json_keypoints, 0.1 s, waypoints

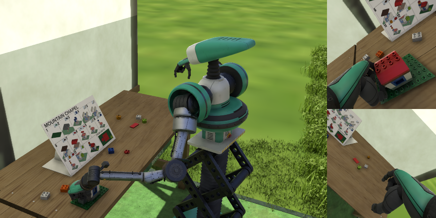R 440 -351 1092, 0 0 -100, 92 39 0, 49, tips 15 3 124, 15 91 125, 7 44 74, -10 40 66, -22 39 59. L 295 627 802, 2 -10 -100, -98 -19 0, 8, tips 16 -31 106, 18 -63 107, 6 -45 63, -10 -43 56, -22 -42 51. Base. Camera -656 1312 1798, 54 -72 -43, -79 -61 3
{"right": {"points": [439.5, -351.0, 1212.4, 408.1, -364.0, 1092.2, 471.4, -337.0, 1092.5], "thumb": [14.9, 3.5, 124.3], "index": [14.8, 90.9, 124.9], "middle": [6.6, 43.6, 74.1], "ring": [-9.8, 40.4, 66.1], "little": [-21.6, 38.7, 59.4]}, "left": {"points": [292.2, 638.7, 921.0, 281.2, 624.5, 801.5, 308.4, 629.8, 801.6], "thumb": [16.5, -30.9, 106.2], "index": [17.9, -62.6, 106.9], "middle": [6.3, -44.6, 62.6], "ring": [-10.0, -43.2, 55.7], "little": [-21.9, -41.8, 50.8]}, "base": [0.0, 0.0, 0.000]}

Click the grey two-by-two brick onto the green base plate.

{"right": {"points": [440.6, -349.1, 1212.7, 408.5, -362.7, 1092.7, 472.5, -335.3, 1092.7], "thumb": [14.6, 3.7, 124.8], "index": [14.7, 91.7, 125.0], "middle": [6.6, 43.6, 74.2], "ring": [-9.8, 40.5, 66.2], "little": [-21.4, 38.4, 59.3]}, "left": {"points": [290.9, 639.0, 906.5, 282.8, 624.9, 787.1, 302.5, 628.7, 787.0], "thumb": [16.6, -37.8, 103.4], "index": [19.8, -53.4, 102.9], "middle": [6.3, -44.3, 63.4], "ring": [-10.4, -42.6, 55.8], "little": [-21.0, -40.5, 52.1]}, "base": [-0.1, 0.2, 0.000]}
